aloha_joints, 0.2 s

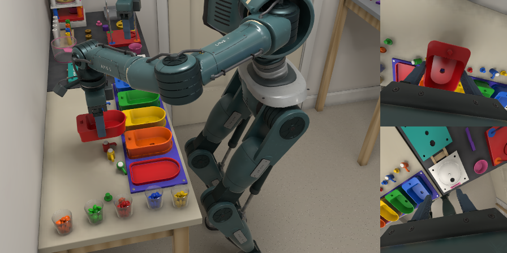R joints 101 67 -104 127 -89 85 -103, 355 -261 169, 0 -1 -100, -30 -95 1, 60. L joints 87 34 -98 92 87 -80 60, 491 142 104, 0 0 -100, 3 -100 0, 79. Torso joints 408. Base. Camera 456 1056 801, -18 -76 -63, -97 23 0
[1.517, 0.586, -1.717, 1.600, 1.518, -1.394, 1.055, 0.72, 1.763, 1.173, -1.812, 2.220, -1.551, 1.481, -1.801, 0.54, 0.408, 0.000, 0.000, 0.000]

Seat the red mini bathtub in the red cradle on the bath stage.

[1.515, 0.749, -1.726, 1.787, 1.492, -1.396, 1.075, 0.63, 1.763, 1.173, -1.812, 2.220, -1.553, 1.481, -1.801, 0.54, 0.408, 0.000, 0.000, 0.000]
